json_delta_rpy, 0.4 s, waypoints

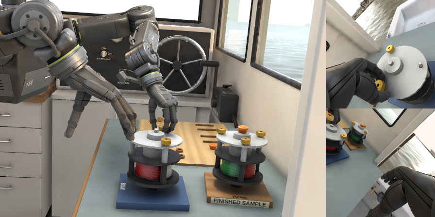R 426 -439 268, 0 0 -100, 94 34 0, 81, tips 13 -10 103, 18 89 104, 3 90 105, -11 90 102, -24 88 86. L 485 -42 172, 0 0 -100, -82 57 0, 27, tips 12 -21 104, 20 -60 106, 5 -62 106, -8 -34 55, -18 -33 50. Base. Camera 595 -1068 467, -10 97 -23, 99 12 7

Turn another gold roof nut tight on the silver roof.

{"right": {"position": {"x": -3.0, "y": -1.2, "z": 0.8}, "rotation": {"roll": 0.0, "pitch": -0.2, "yaw": 0.0}}, "left": {"position": {"x": 16.3, "y": 24.4, "z": 1.0}, "rotation": {"roll": 0.0, "pitch": 0.1, "yaw": -0.2}, "grip": 0.30, "thumb": {"thumb_x": 0.3, "thumb_y": -0.5, "thumb_z": -0.2}, "index": {"index_x": -0.4, "index_y": 2.2, "index_z": -0.5}, "middle": {"middle_x": 0.1, "middle_y": 4.3, "middle_z": -0.2}, "ring": {"ring_x": 0.0, "ring_y": 0.0, "ring_z": 0.1}, "little": {"little_x": 0.2, "little_y": 0.0, "little_z": 0.1}}, "base": {"forward": -0.6, "left": -0.3, "turn_left": 0.0}}
